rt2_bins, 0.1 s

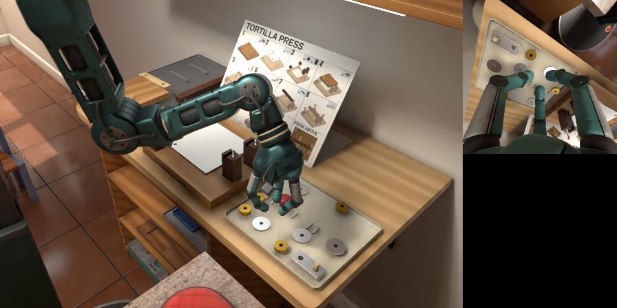R 380 -265 122, 0 1 -100, -15 99 1, 24, tips 0 -20 153, 18 10 152, -18 10 153. Base. Camera -37 -720 723, 45 65 -61, 82 -57 -1

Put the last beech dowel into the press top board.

0 131 109 128 127 128 113 212 128 128 128 128 128 128 128 128 128 128 128 128
